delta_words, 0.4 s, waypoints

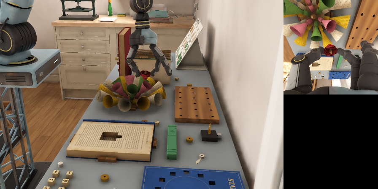R 14 378 1160, 6 99 -14, 100 -7 -6, 39, tips 0 -33 176, 30 100 175, 0 30 178, -30 99 175. Base. Camera 1379, 0 38 92, 100 0 0

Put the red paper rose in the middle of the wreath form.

R left 44 down 20 away 64 tipnear 5 cw 25 tipright 2 close 15t500508498i500500500m500489497r500500500 B500500500
